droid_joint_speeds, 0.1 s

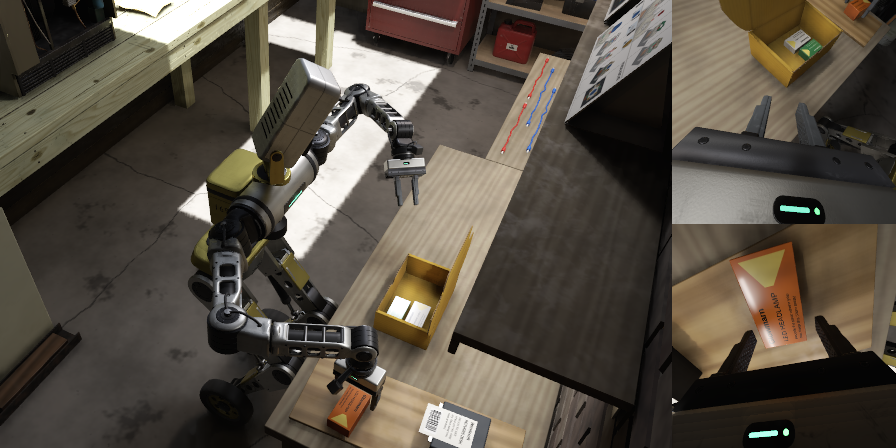R joints 105 60 -106 87 -82 88 -60, 477 -364 43, 0 0 -100, -100 8 0, 82. L joints 83 91 -66 135 -68 53 -13, 368 207 157, 44 -63 -64, -82 -57 0, 35. Torso joints 286. Base. Camera 713 -1108 1347, -28 66 -70, 90 44 5

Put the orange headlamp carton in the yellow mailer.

[-0.07, 0.00, -0.01, 0.02, -0.03, -0.07, 0.01, 0.25, 0.00, 0.01, 0.00, 0.00, 0.01, 0.00, -0.01, 0.68, 0.000, 0.000, 0.000, 0.00]
